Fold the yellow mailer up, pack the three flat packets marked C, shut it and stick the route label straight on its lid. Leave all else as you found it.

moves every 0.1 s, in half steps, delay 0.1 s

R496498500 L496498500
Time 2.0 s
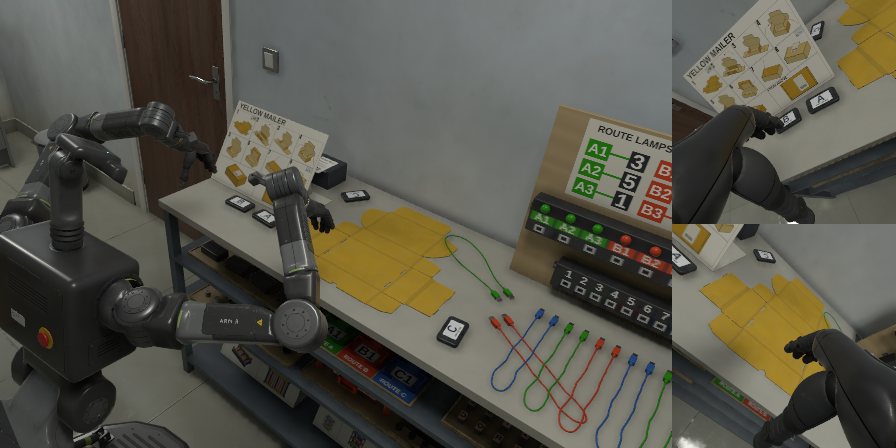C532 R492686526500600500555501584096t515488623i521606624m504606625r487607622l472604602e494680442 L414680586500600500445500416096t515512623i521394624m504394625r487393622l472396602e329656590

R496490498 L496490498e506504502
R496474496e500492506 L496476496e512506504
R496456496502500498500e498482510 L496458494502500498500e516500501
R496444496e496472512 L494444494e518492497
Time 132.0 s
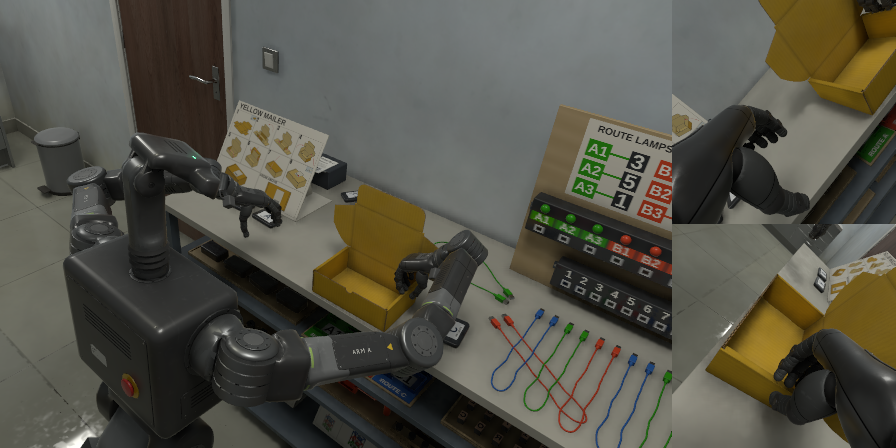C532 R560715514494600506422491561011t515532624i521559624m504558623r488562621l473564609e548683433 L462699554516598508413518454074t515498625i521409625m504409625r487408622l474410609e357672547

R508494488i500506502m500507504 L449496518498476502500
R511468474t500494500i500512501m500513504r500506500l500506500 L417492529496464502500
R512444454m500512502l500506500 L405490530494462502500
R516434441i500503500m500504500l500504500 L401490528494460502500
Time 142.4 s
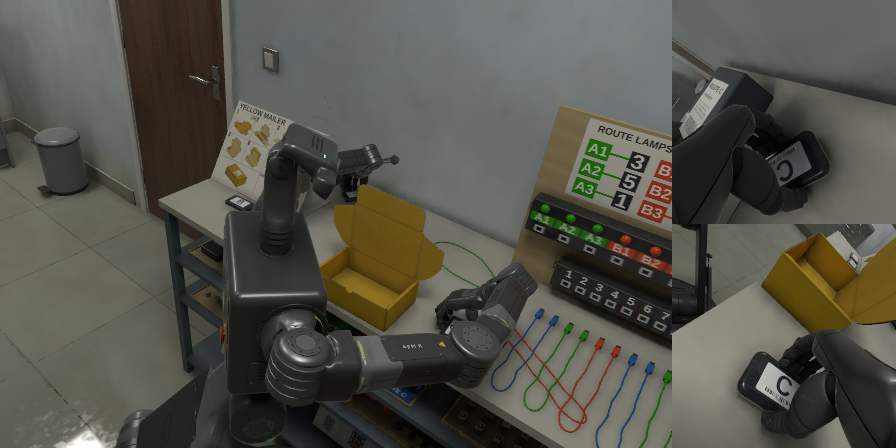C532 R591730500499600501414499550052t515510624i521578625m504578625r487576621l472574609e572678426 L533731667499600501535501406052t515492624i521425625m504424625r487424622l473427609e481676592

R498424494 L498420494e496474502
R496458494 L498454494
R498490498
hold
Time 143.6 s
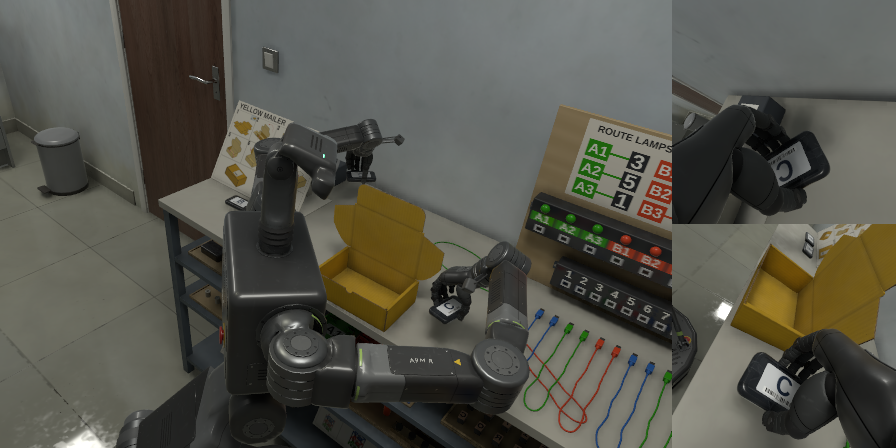C532 R579709495500600501440499580052t514510624i521577625m504578626r487576621l472574609e577667403 L534702646500600502505502400052t514492624i521425625m504424625r487424621l473428609e462664592

R457496522500540500500e501478484 L477464421498538500500
R457498524502540500500e500472490 L471470421498538500500
R457500524502540500500 L465476423498540500500
R459498524502540500500 L459480427498538498500e419470469
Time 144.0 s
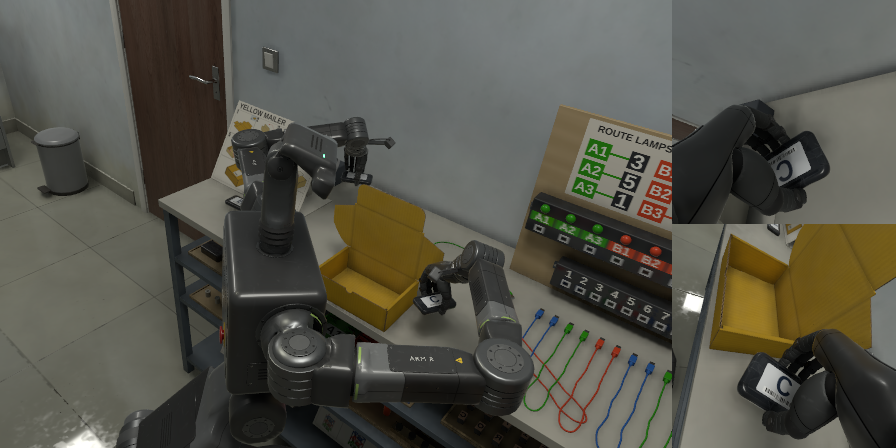C532 R572708500500600501462499592052t514510624i521577625m504578626r487576621l472574609e577664401 L530696632500600502482502402052t514492624i521425625m504424625r487424621l473428609e451659590

R457502526500540500500 L453486432498538500500
R457500528500542500500 L451488432498538500500
R457500528500542500500 L454490436498536500500
R457498530502542500500 L470492457500524498500
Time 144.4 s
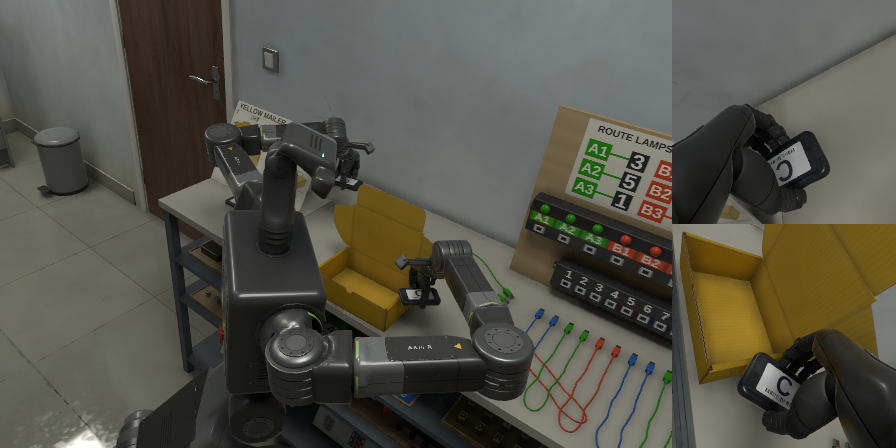C532 R563709506501600501490499599052t514510624i521577625m504578626r487576621l472574609e577657403 L521694619500600501456501410052t514492624i521425625m504424625r487424621l473428609e434653583

R455500532502542502500
R453500538500542502500 L502496496498502500500
R452500544500542500500e487474571 L502498500
R450500546500540500500e479478585
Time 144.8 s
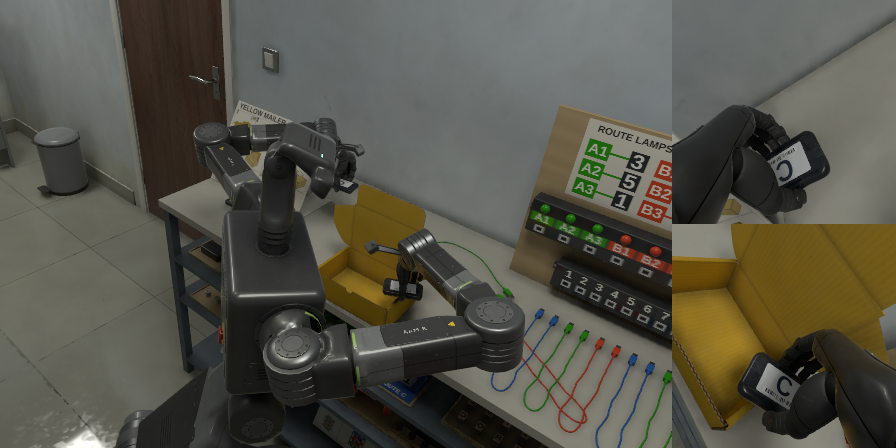C532 R553709514501600501522499597052t514510624i521577625m504578626r487576621l472574609e575649416 L519694615501600501450501414052t514492624i521425625m504424625r487424621l473428609e428652579

R448500546500540500500e479500585
R448500546502540500500t502527496m500491498r501497500e477536591
R448508546502540500500e477558587
R452528544500534500500e471576587
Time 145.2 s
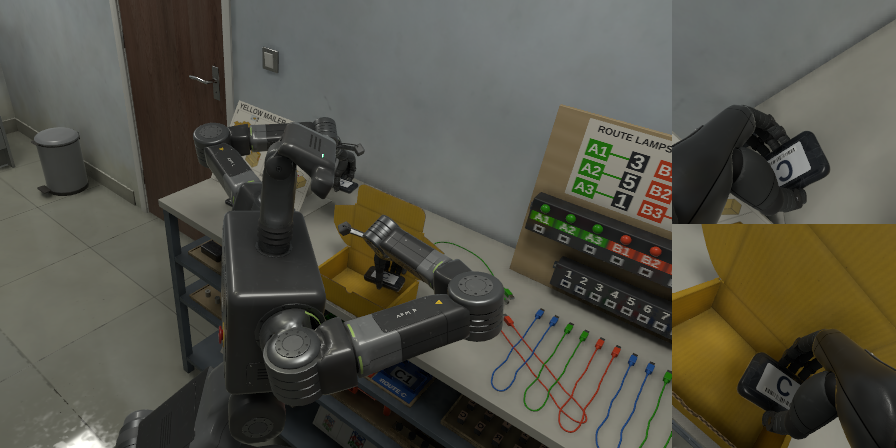C532 R543710523501600501545499589052t514510624i521577625m504578626r488576622l472574609e572651429 L518694615501600501450501413052t514492624i521425625m504424625r487424621l473428609e428652579

R457550540500526500500e467590577
R467576529500518500500e468612555
R475586521500512500500e467624535
R484580511e471610517
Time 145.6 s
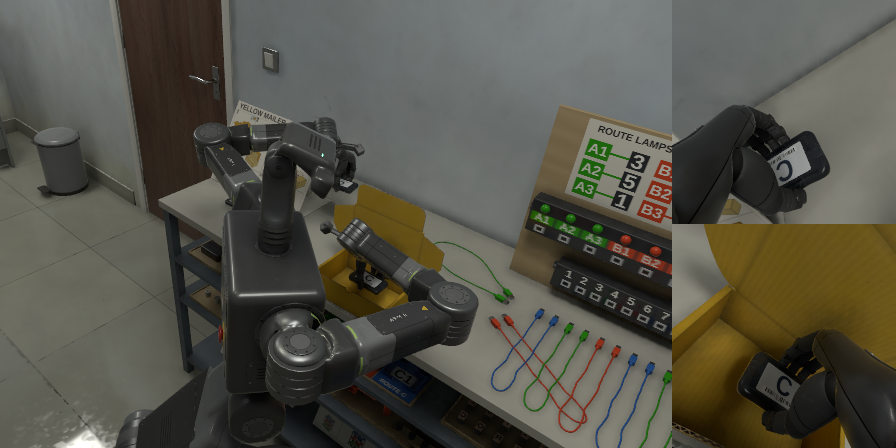C532 R535724531501600500561499579052t515510624i521578625m504578626r488576622l472574609e564676444 L518694615501600501450501413052t514492624i521425625m504424625r487424621l473428609e428652579

R492562504e478580505
R498532500502500500500e488542500
R500512498
hold
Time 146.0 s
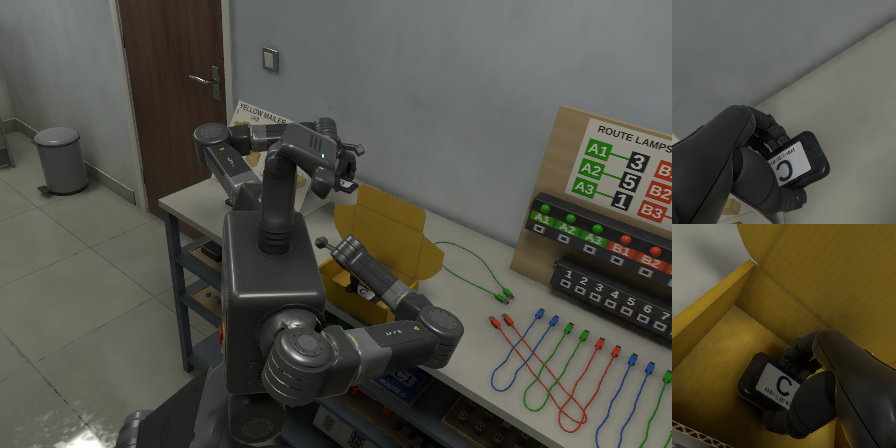C532 R533732532501600501561499579052t515510624i521578625m504578626r488576622l472574609e562686445 L518694615501600501450501413052t514492624i521425625m504424625r487424621l473428609e428652579

Lm501508498r500502500
hold
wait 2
L504496498
hold
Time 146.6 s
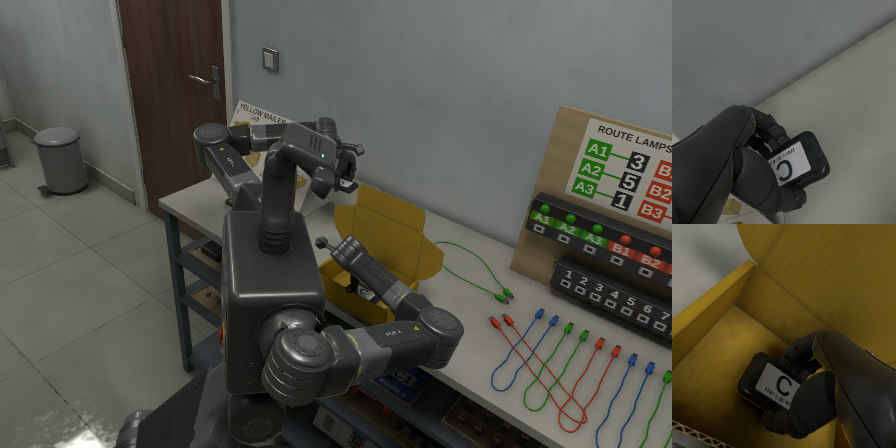C532 R533732532501600501561499579052t515510624i521578625m504578626r488576622l472574609e562687444 L518694615501600501450501413052t514492624i521425625m505424625r487423622l473428609e428652579

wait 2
Rt500514499i500493499m500495499r500498500
Rt499500500i500499500m500499500r500499500
Rt500499500i500501500m500501500r500501500l500501500
Rt500499500i500502500m500502500r500502500l500502500
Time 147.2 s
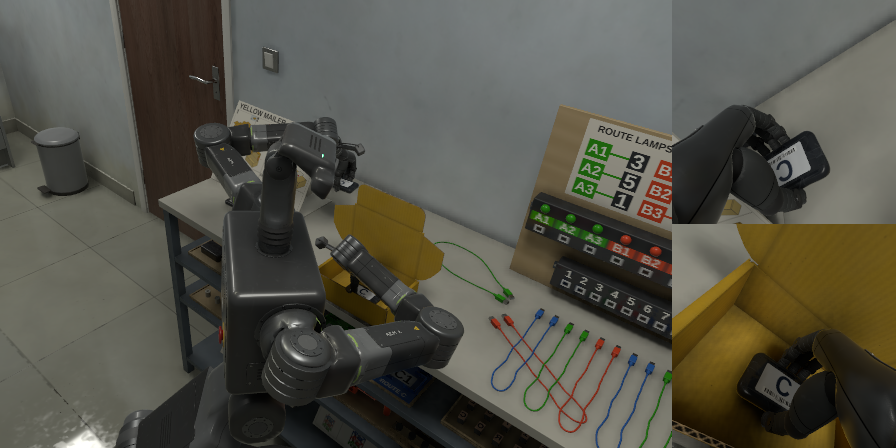C532 R533732532501600501561499579056t515507624i521579625m504579626r488577622l472575609e562687444 L519693615501600501450501413052t514492624i521425625m505424625r487423622l473428609e428652579

Rt500499500i500503500m500503500r500503500l500503500
Rt500498500i500503500m500503500r500503500l500504500 L502498498
Rt500493500i500509500m500511500r500511500l500512500
Rt501492500m500513500r500511500l501512500
Ri500506500m500512499
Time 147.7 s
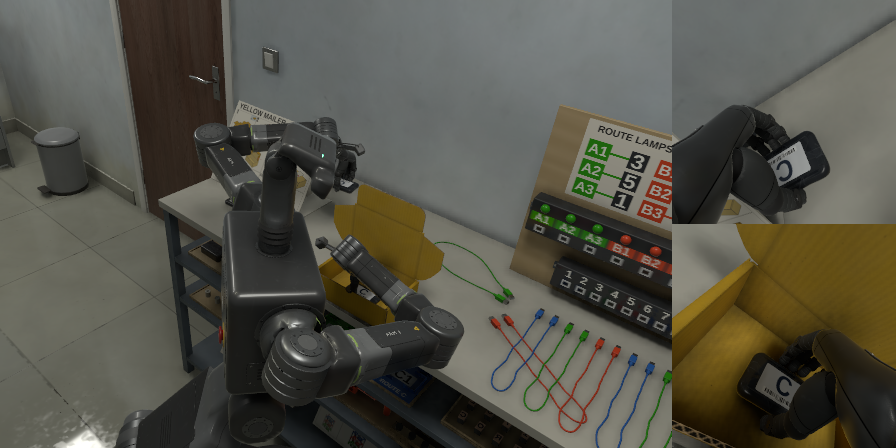C532 R533732532501600501561499579071t515502624i521587625m504588626r488587622l472587609e562687444 L519693615501600501450501413052t514492624i521425625m505424625r487423622l473428609e428652579

Rt500501500m500507499
R500484498t500504500m500501500l500503499
R500458494m500496500 Lt502473496m500508498r500503500
R498432490
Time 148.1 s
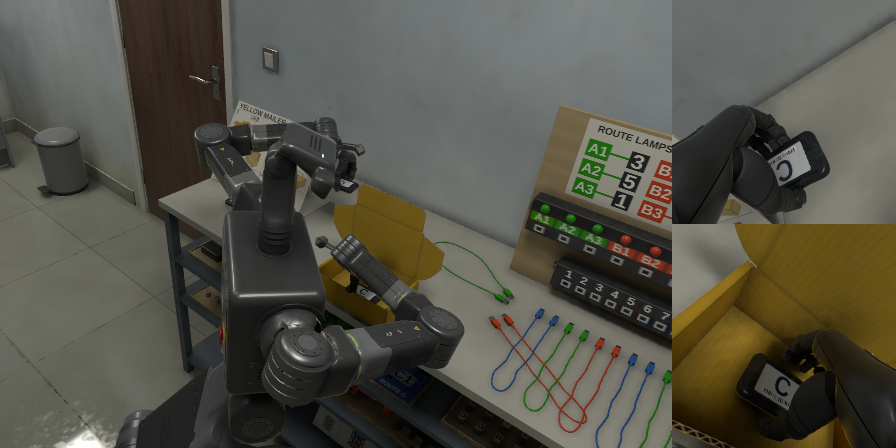C532 R533729531501600501561499579073t515503624i521589625m504593625r488590622l473591608e562685444 L519694615501600501450501413052t514492624i521425625m505424625r487423622l473428609e428652579

R499416486m500497500e508452506
R503414482e514428501
R511418474e520408491
R521432461e525404471
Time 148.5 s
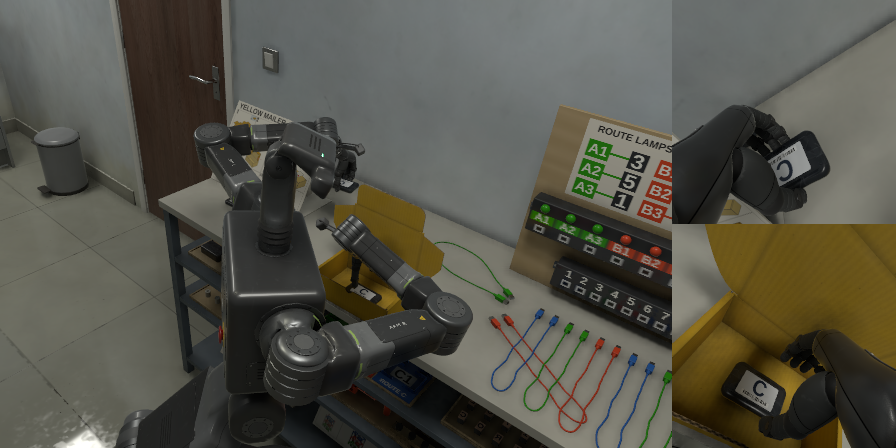C532 R534713528501600501561499579071t515504624i521589625m504590625r488590622l473592608e565672443 L519694615501600501450501413052t515492624i521425625m504424625r487424622l473428609e428652579

R534446445e528408451
R532462449e524430449
R519482469
R506494492
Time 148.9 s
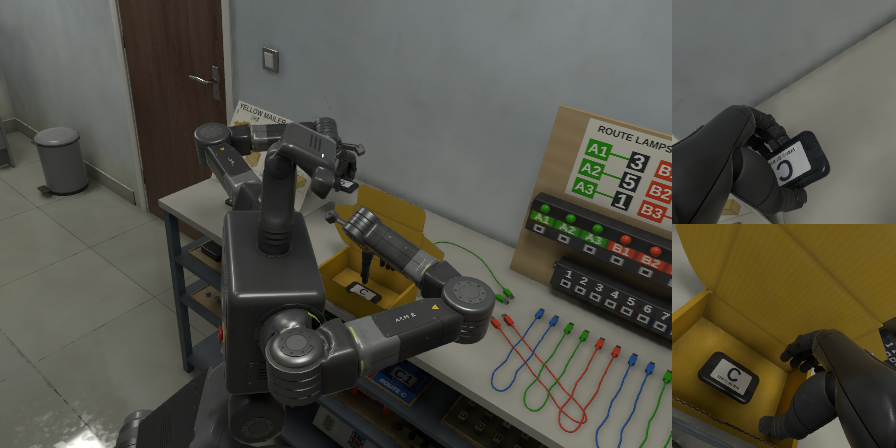C532 R539704519501600501561498579071t515504624i521589625m504590625r488590622l473592608e570658434 L519693615501600501450501414052t515492624i521425625m504424625r487424622l473428609e428652579

hold
hold
hold
hold
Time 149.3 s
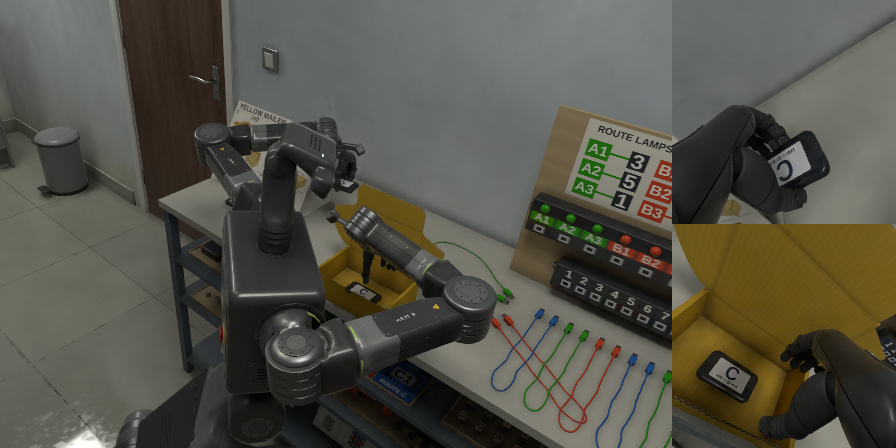C532 R539705520501600501561499579071t515504624i521589625m504590625r488590622l473592608e570658434 L519694615501600501450501413052t515492624i521425625m504424625r487424622l473428609e428652579

R504500496
R504500496
hold
R502498498
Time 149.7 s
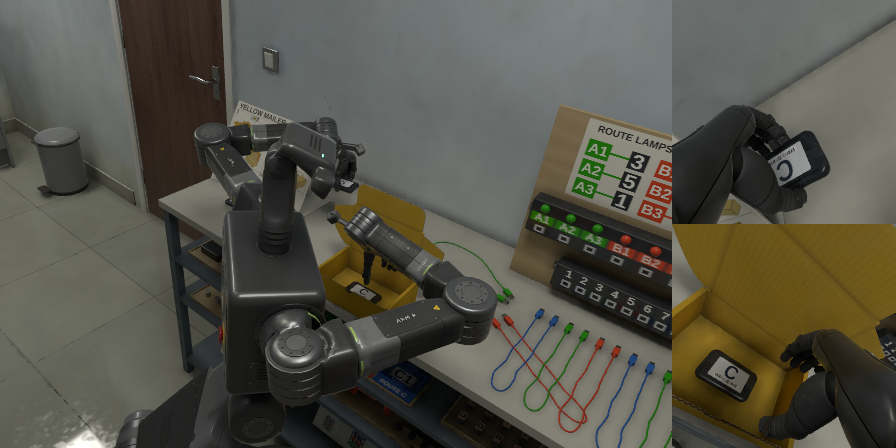C532 R539705519501600501561499579071t515504624i521589625m504590625r488590622l473592608e571658434 L519693615501600501450501413052t515492624i521425625m504424625r487424622l473428609e428652579

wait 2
B498498500
B491493500
B482485500
B472478500
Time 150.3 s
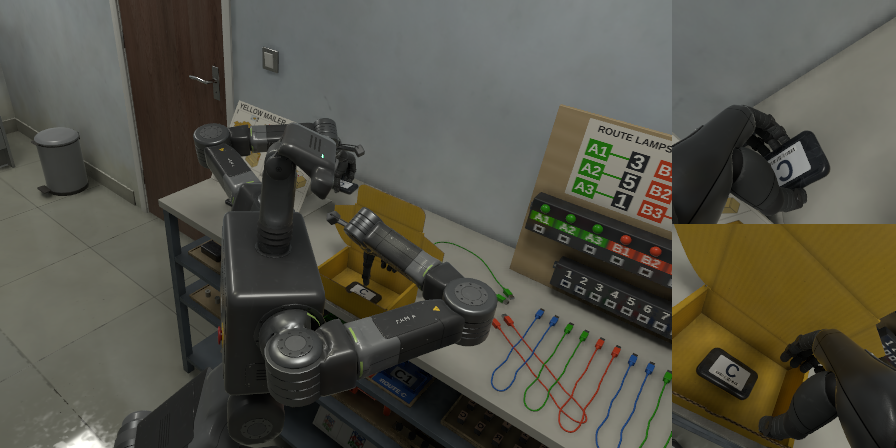C532 R538705518500600500561499579071t515504624i521589625m504590625r488590622l473592608e569658432 L518694614500600500450500413052t515492624i521425625m504424625r487424622l473428609e427652577

B463471500
B457465500
B452461500
B450459501
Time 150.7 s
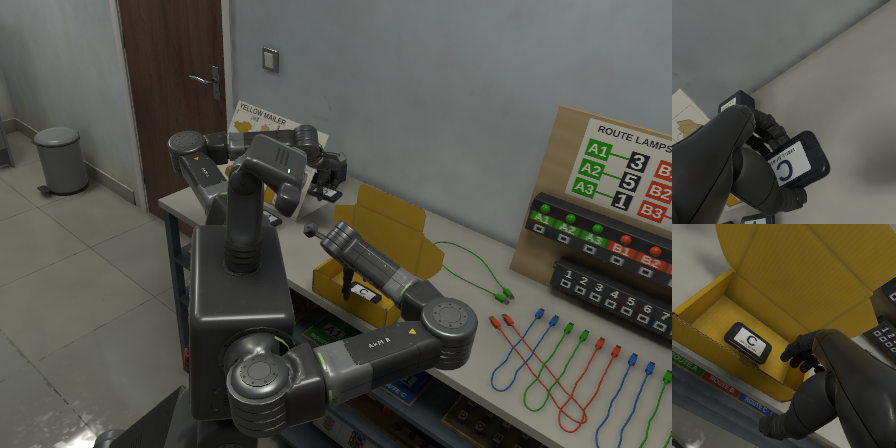C532 R524705501501600501561499579071t515504624i521589625m504590625r488590622l473592608e558658418 L503693597501600501450501413052t515492624i521425625m504424625r487424622l473428609e415652563

B448459501
B450460500
B452461500
B458466500
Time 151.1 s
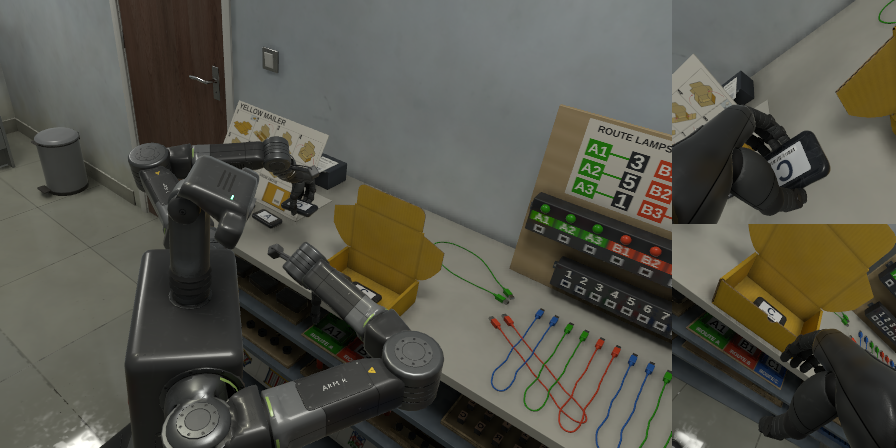C532 R507705480501600501561499579071t515504624i521589625m504590625r488590622l473592608e540658397 L486693575501600501450501413052t515492624i521425625m504424625r487424622l473428609e398652542

Lt500473496r500503500 B464471500
B472478500
B482485500
B492493500
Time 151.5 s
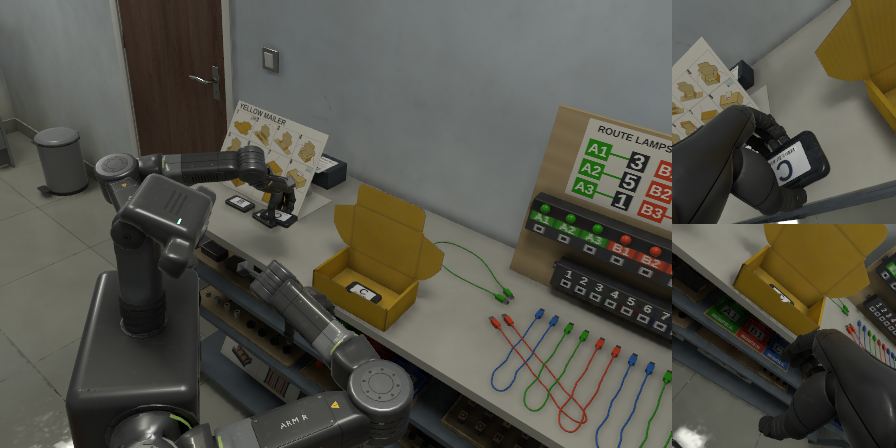C532 R494704465501600501561499579071t515504624i521589625m504590625r488590622l473592608e526659380 L473693560501600501450501413052t514492624i521425625m504424625r487424622l473428609e384652525

hold
hold
hold
hold
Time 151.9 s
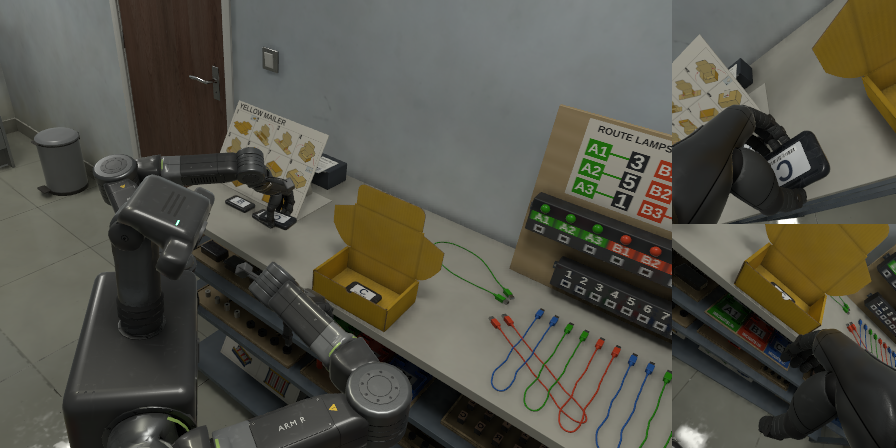C532 R495705465501600500561499579071t515504624i521589625m504590625r488590622l473592608e526659379 L474694561500600500450501413052t514492624i521425625m504424625r487424622l473428609e384652524

hold
hold
hold
hold
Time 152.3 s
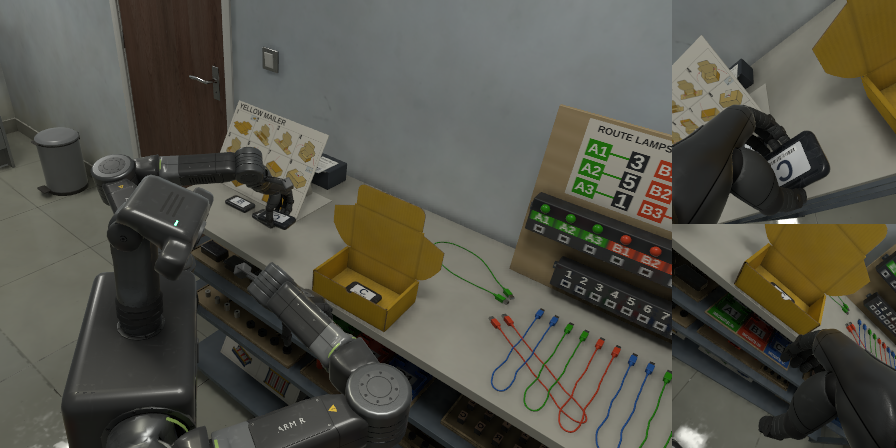C532 R494705465501600501561499579071t515504624i521589625m504590625r488590622l473592608e526658379 L473693560501600501450501413052t514492624i521425625m504424625r487424622l473428609e383652524

L541514484500504500500
L579530469500510500500
L603542460500512500500
L603542462500510500500
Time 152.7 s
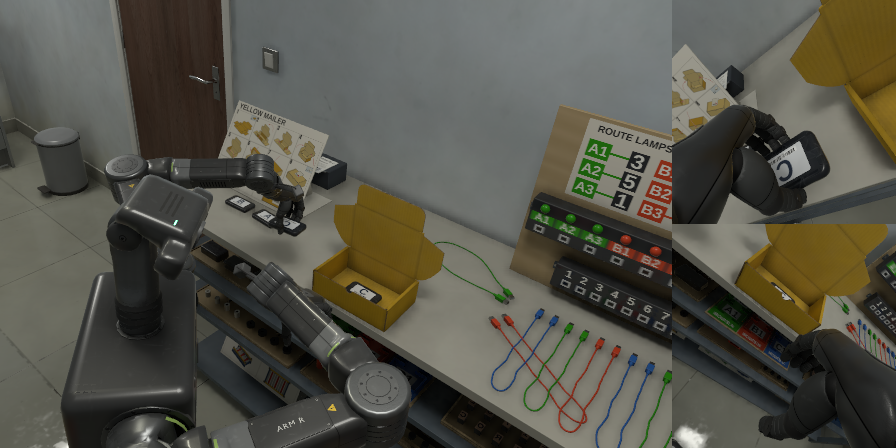C532 R494705465501600501561499579071t515504624i521589625m504590625r488590622l473592608e526658379 L483698557501600501446501416052t514492624i521425625m504424625r487424622l473428609e389653528

L601540460500510500500
L598536456500510500500
L596528454502508500500
L598522448502506500500
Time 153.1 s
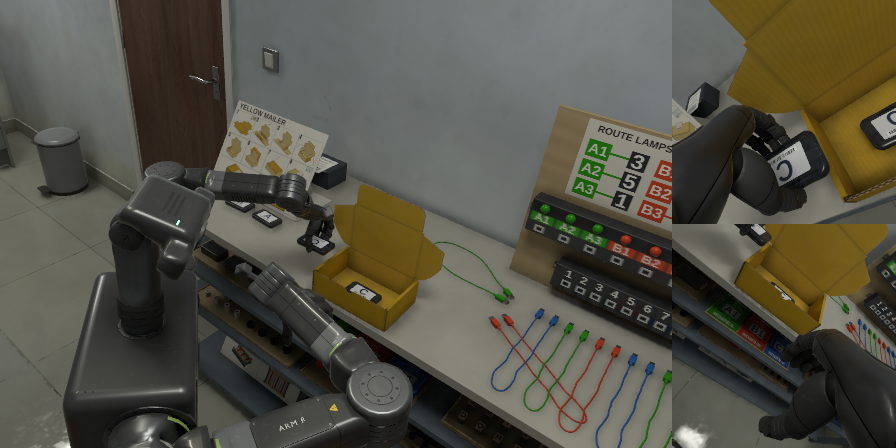C532 R495705465501600501561499579071t515504624i521589625m504590625r488590622l473592608e526658379 L504706549500600500441500420052t514492624i521425625m504424625r487424622l473428609e407660536

L598516446
L596514442
L586522447e596534494
L574536451e580528491
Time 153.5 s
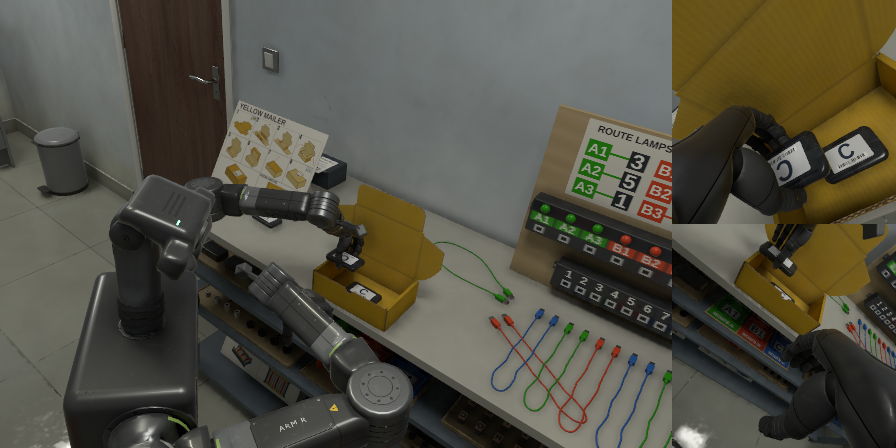C532 R495705465501600501561499579071t515504624i521589625m504590625r488590622l473592608e526658379 L526711537500600501439501421052t514492624i521425625m504424625r487424622l473428609e434671538

L557560462
L539576473
L519570483
L506554490500502498500
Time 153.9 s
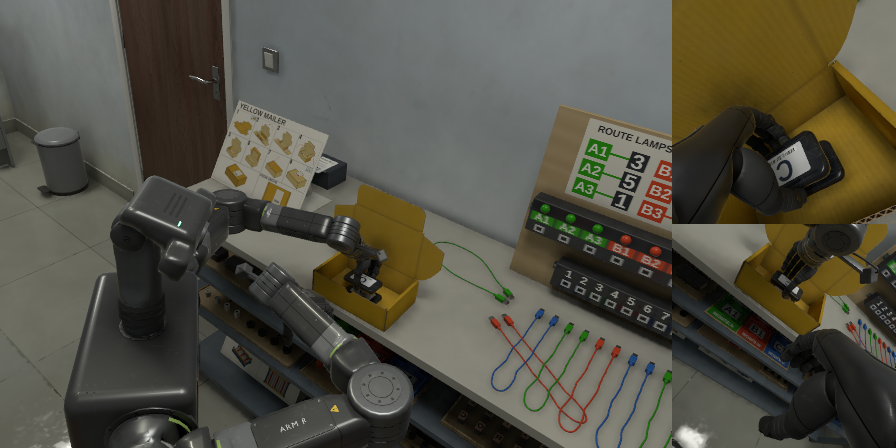C532 R495705465501600501561499579071t515504624i521589625m504590625r488590622l473592608e526659379 L535723532500600501439501421052t514492624i521425625m504424625r487424622l473428609e443676536

L500528496
L498508498
hold
hold
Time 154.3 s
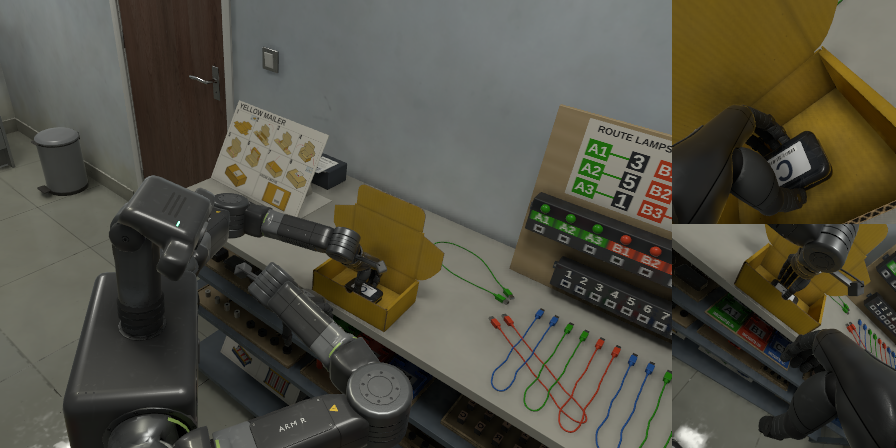C532 R495705465501600501561499579071t515504624i521589625m504590625r488590622l473592608e526658379 L535729531501600501439501421052t514492624i521425625m504424625r487424622l473428609e444679535

Lt500479498i499511498m500506499
Lt500493500i500504500m500502500r500501500
Lt500501500i500499500m500499500r500499500l500499500
Lt500501500i500499500m500499500r500498500l500498500
Lt500501500i500498500m500498500r500498500l500497500
Lt500502500i500498500m500497500r500497500l500497500
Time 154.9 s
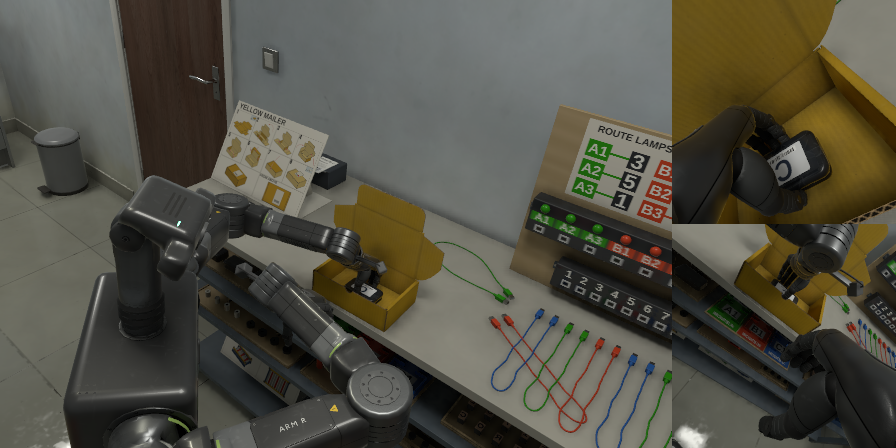C532 R495705465501600501561499579071t515504624i521589625m504590625r488590622l473592608e526659379 L535729531501600501439501421056t514494624i521423626m504422625r487422622l473426609e444679535

Lt500505500i500493500m500493500r500493500l500493500
Lt500506500i500488500m500489500r500488500l500485500
Lt501502500r500491499
Lt501498500
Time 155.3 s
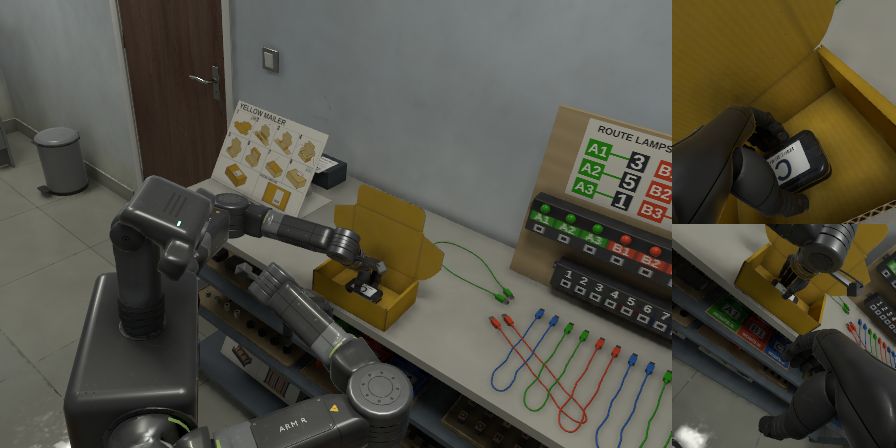C532 R495705465501600501561499579071t515504624i521589625m504590625r488590622l473592608e526659379 L535729531501600501439501421071t514499624i521413626m504413625r487412622l472413610e444679535

L498492498l500497499
L494462496
L490430492
L478408493
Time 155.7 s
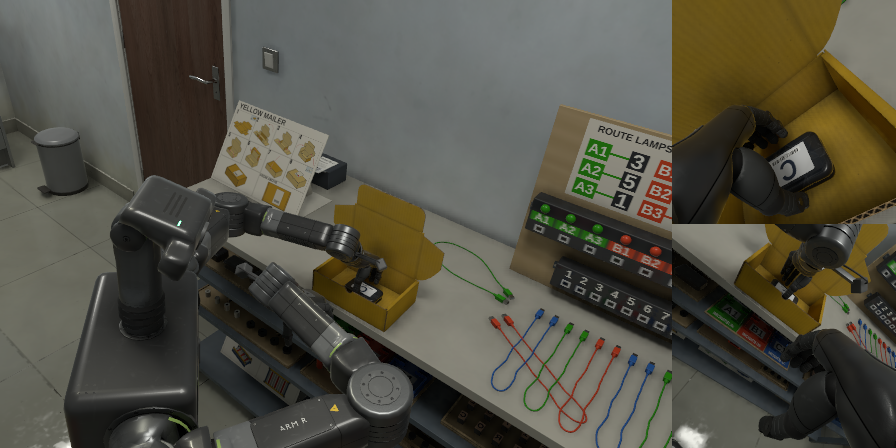C532 R495705465501600501561499579071t515504624i521589625m504590625r488590622l473592608e526659379 L534722531501600501439501421071t515496624i521410626m504410625r487410621l472408608e443677536

L464408493500504500500t500502500i500498500m500498500r500498500l500498499
L438424498500512500500
L414446499500522502500t500502500i500498500m500498500r500498500l500498499
L396464502500526502500t500502500i500498500m500498500r500498500l499496499
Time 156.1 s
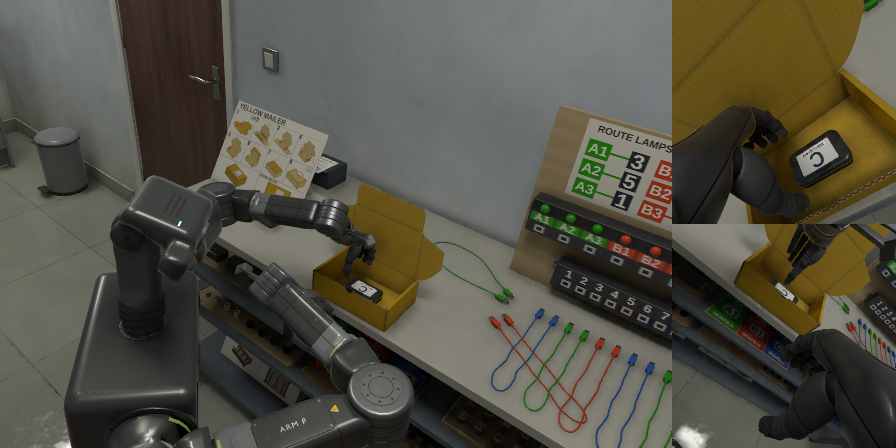C532 R495705465501600501561499579071t515504624i521589625m504590625r488590622l473592608e526659379 L523708530501600501433501426074t515498624i521409626m504408625r487408621l473409609e432670538

L390470502498528500500t500503500i500497500m500497500r500498500l499495498
L390472502498530500500t500503500i500497500m500497500r500497500l499495498
L390472500498530502500e355442465
L390472500500530502500t500503500i500497500m500497500r500497500l500498499e360446449
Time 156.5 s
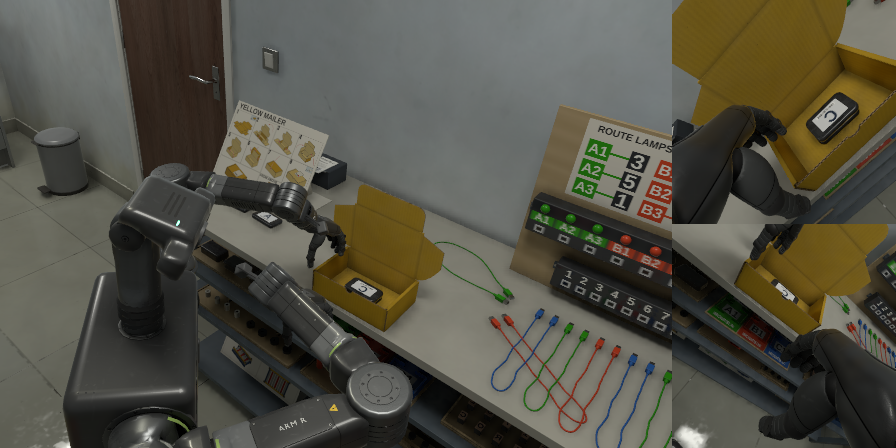C532 R495705465501600501561499579071t515504624i521589625m504590625r488590622l473592608e526658379 L501702531500600501419501441081t515501624i521405626m504405625r487405621l472403606e404659534

L390472502498528500500m500497500r500497500l500498499e363456435
L390474502498528500500t500504500i500497500m500496500r500496500l500497499e373464423
L392472504498528500500i500498500e383480416
L390472504500530502500t500503500i500497500m500497500r500497500l500498499e393494412
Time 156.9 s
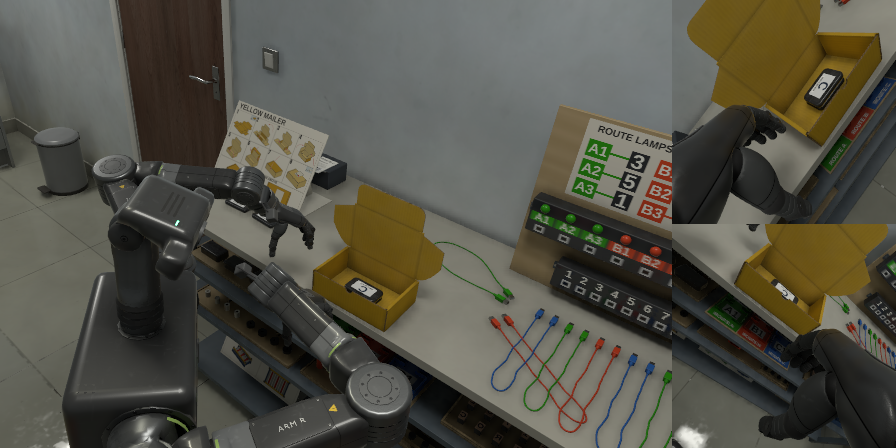C532 R494705465501600501561499579071t515504624i521589625m504590625r488590622l473592608e526658379 L481698532500600500410501457088t515505624i521402626m504402625r487401621l472401605e383652524

L400474502500528502500e413508419
L436484500498518500500
Lm500499500
hold
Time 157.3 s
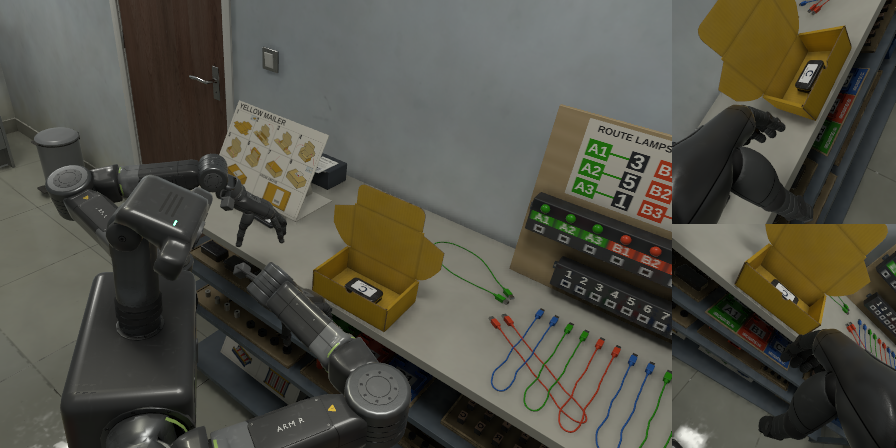C532 R494705464501600501561499579071t515504624i521589625m504590625r488590622l473592608e526658379 L464694532501600500404501471093t515507624i521399626m504399625r487399621l472399604e365653508

hold
L502498500
B499501500
B498503499
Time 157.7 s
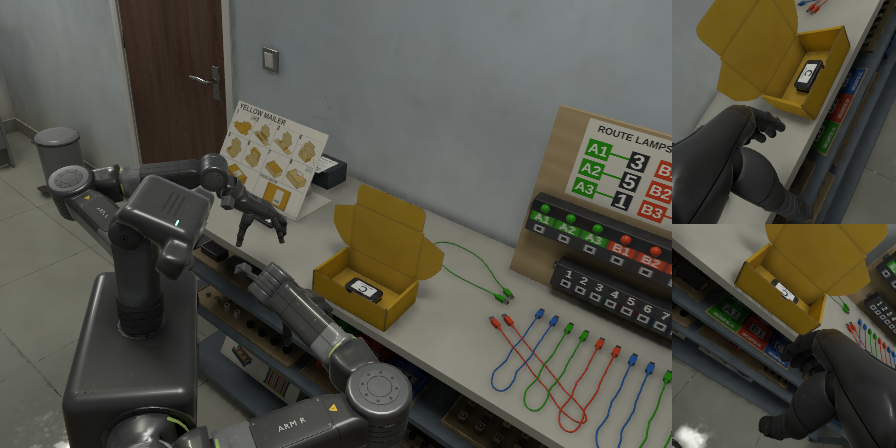C532 R494705465501600501561499579071t515504624i521589625m504590625r488590622l473592608e526658379 L464694532500600500404500471093t515507624i521399626m504399625r487399621l472399604e365653508

B495507498
B492510496
B490514495
B487518494
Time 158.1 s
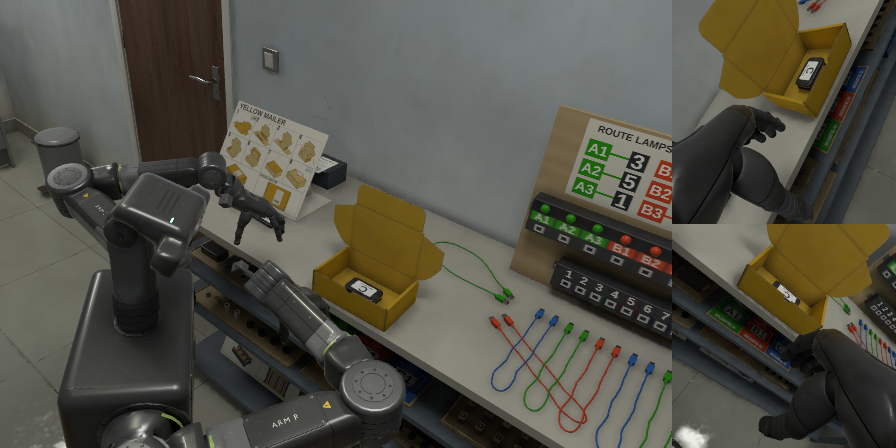C532 R492705467501600501562499579071t515504624i521589625m504590625r488590622l473592608e523658381 L462694535500600500404500472093t515507624i521399626m504399625r487399621l472399604e363653511

B485521493
B482525491
B480528490
B477531489
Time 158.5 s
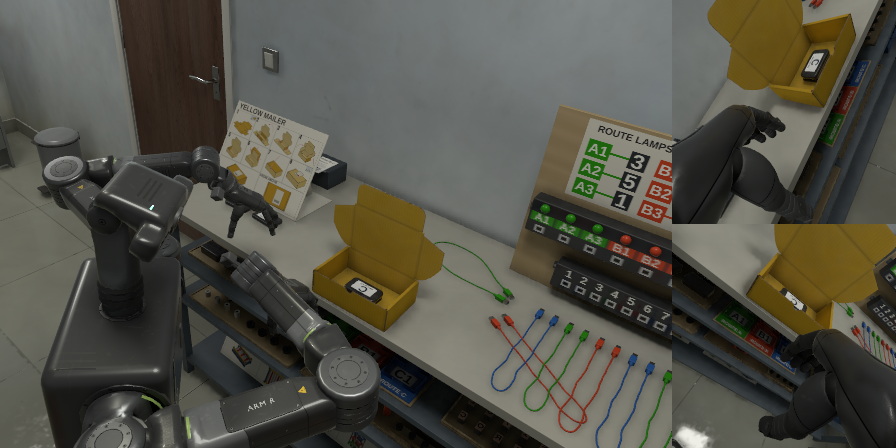C532 R485705473501600501564499577071t515504624i521589625m504590625r488590622l473592608e515658386 L457694542500600500403500474093t515507624i521399626m504399625r487399621l472399604e358653519

B475534489
B473538487
B471540486
B469543485
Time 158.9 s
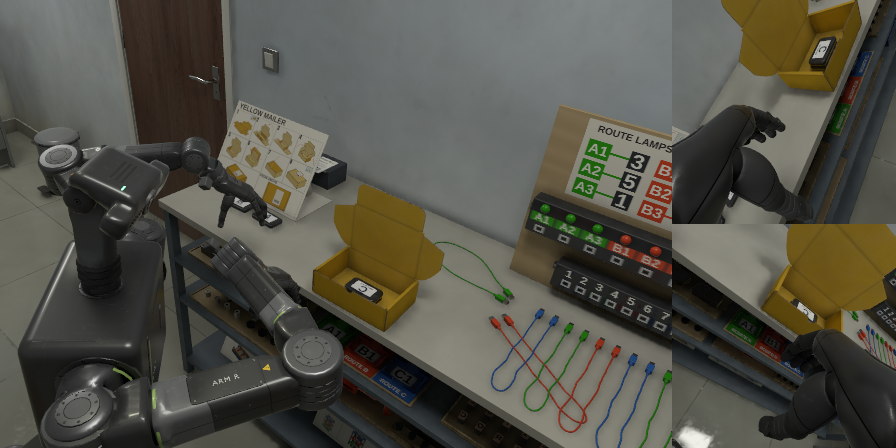C532 R472705485501600501567499574071t515504624i521589625m504590625r488590622l473592608e497658398 L447694555500600500402500478093t515507624i521399626m504399625r487399621l472399604e347653538

B467546485
B466549484
B464551483
B462553481
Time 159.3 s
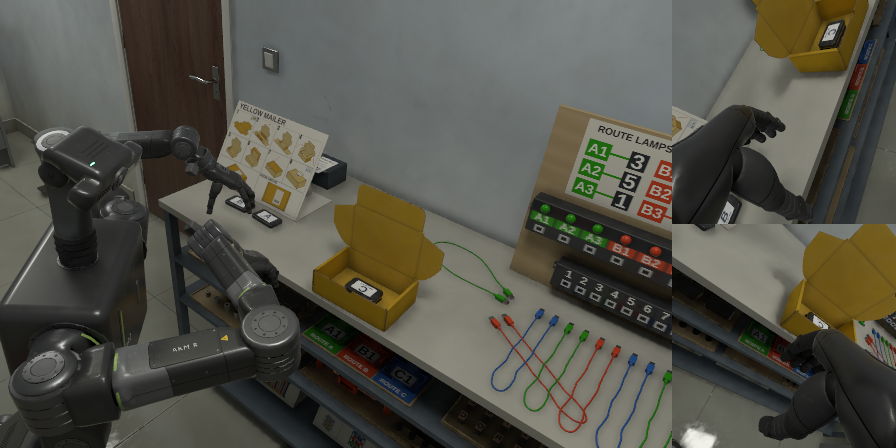C532 R458705500501600501570499571071t515504624i521589625m504590625r488590622l473592608e479658412 L436694571500600500402500483093t515507624i521399626m504399625r487399621l472399604e335653559

B461554481
B460556481
B459558481
B458560480
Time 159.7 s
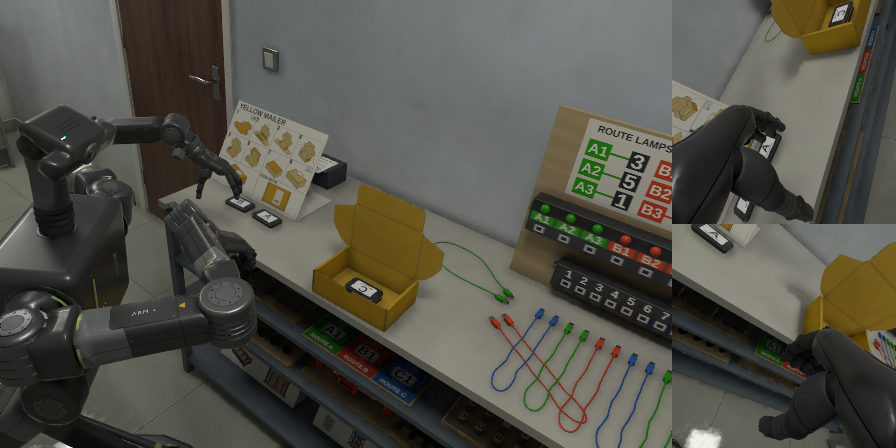C532 R443705519501600501574499567071t515504624i521589625m504590625r488590622l473592608e458658429 L424694591500600500401500488093t515507624i521399626m504399625r487399621l472399604e323653584

B457561479
B456562478
B456562479
B456562479
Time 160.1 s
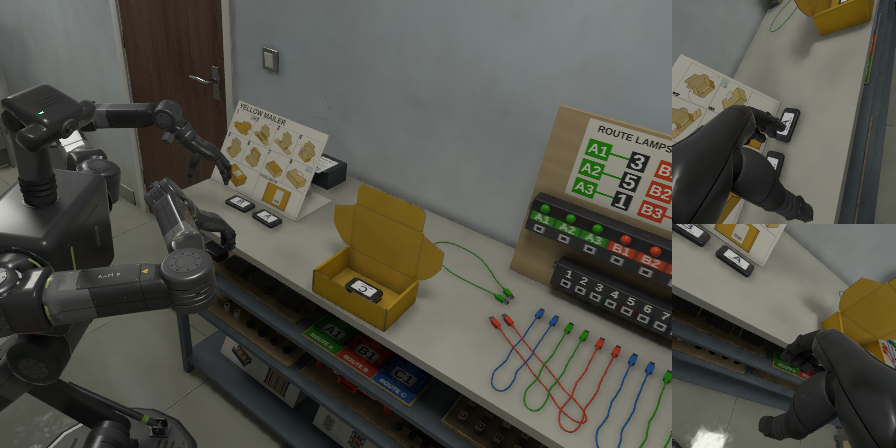C532 R429705538501600500578499563071t515504624i521589625m504590625r488590622l473592608e442658445 L414694610500600500400500494093t515507624i521399626m504399625r487399621l472399604e314653606

B456563478
B455564478
B455563479
B455564479
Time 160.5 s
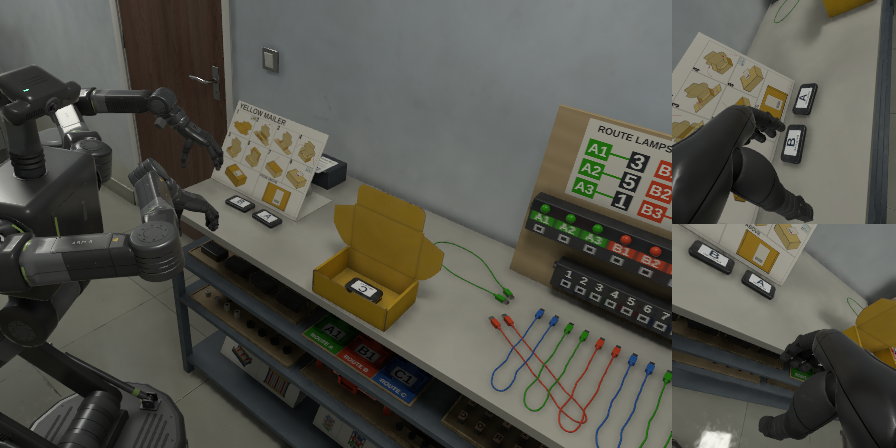C532 R414705560501600501582499558071t515504624i521589625m504590625r488590622l473592608e421658466 L404694633500600500400500500093t515507624i521399626m504399625r487399621l472399604e304653635

B456562479
B457561479
B457561479
B457560479
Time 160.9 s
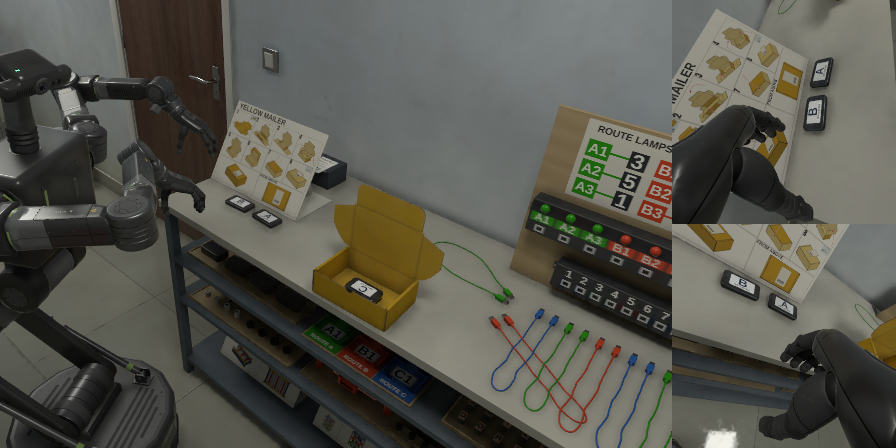C532 R399705586501600500585499552071t515504624i521589625m504590625r488590622l473592608e398658495 L395694660500600500400500507093t515507624i521399626m504399625r487399621l472399604e294653673

B459558480
B460557480
B461555481
B462553482
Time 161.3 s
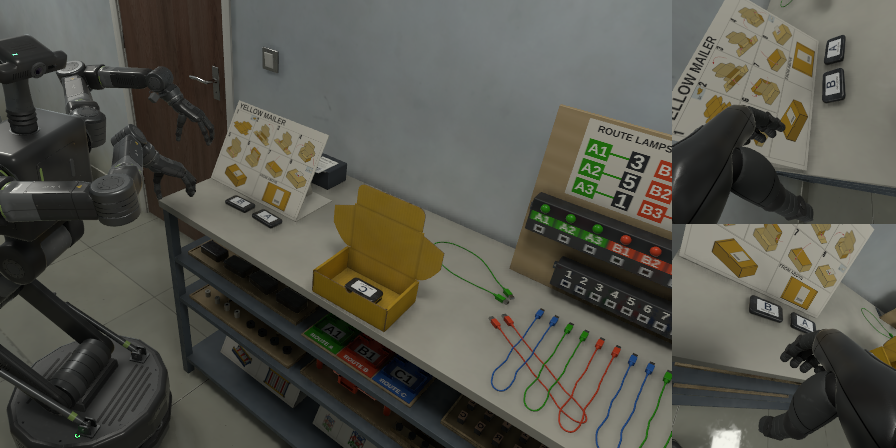C532 R388705608501600500588499547071t515504624i521589625m504590625r488590622l473592608e381658517 L388694682500600499401500513093t515507624i521399626m504399625r487399621l472399604e288653701

B464551483
B465548484
B467545485
B469543485
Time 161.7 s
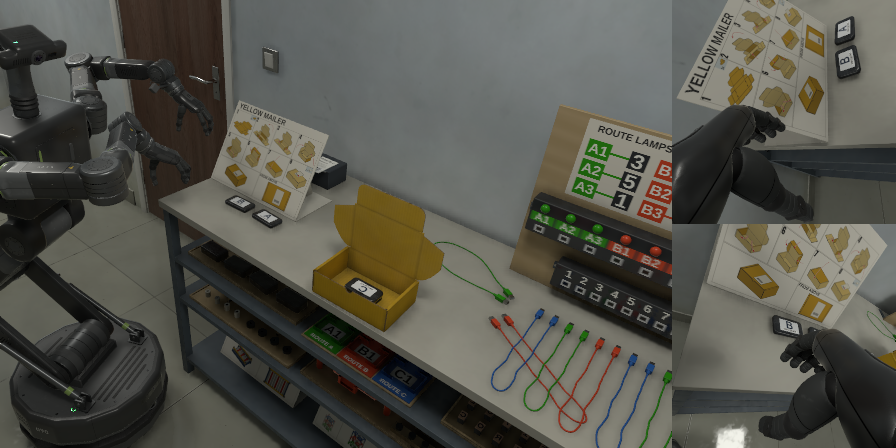C532 R380705628501600500590499543071t515504624i521589625m504590625r488590622l473592608e369658537 L383694702500600499402500518093t515507624i521399626m504399625r487399621l472399604e285653725

B471541486
B473538487
B475535488
B478531489
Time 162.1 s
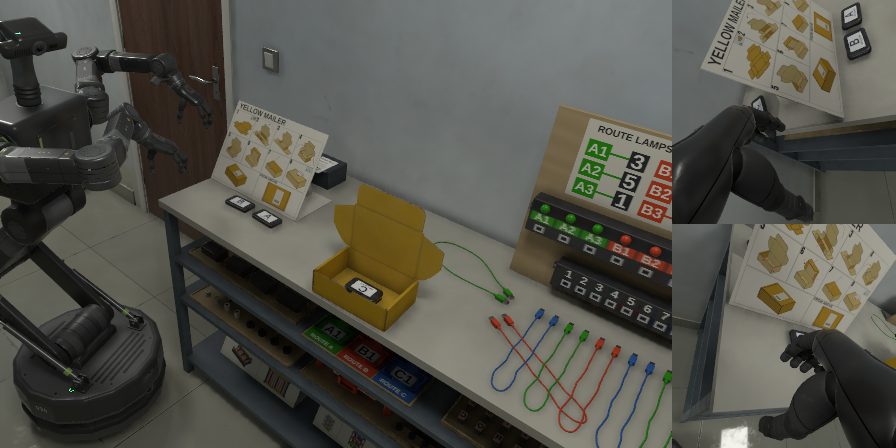C532 R374705643501600500592499539071t515504624i521589625m504590625r488590622l473592608e359658553 L380694717500600499402500522093t515507624i521399626m504399625r487399621l472399604e283653744

B480528490
B482525491
L502498496 B484521493
B487518494
